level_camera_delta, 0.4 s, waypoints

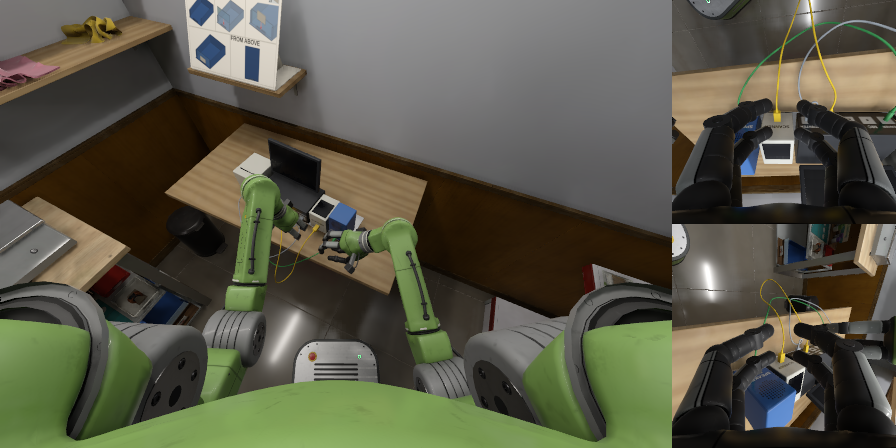R -22 644 311, -68 71 19, -66 -71 24, 21, tips 18 -18 147, 18 19 147, -18 18 147, -18 -18 146. L -145 652 394, 13 97 20, -84 0 54, 26, tips 18 21 146, 18 -21 147, -18 -21 146, -18 21 146. Base. Camera 807, 0 84 54, 100 0 0

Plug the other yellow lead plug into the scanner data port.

R500500500500500500501i500499499m500500500r500500500 L497496498499500500500t500500500i500500500m500500500r500500500 B500500500
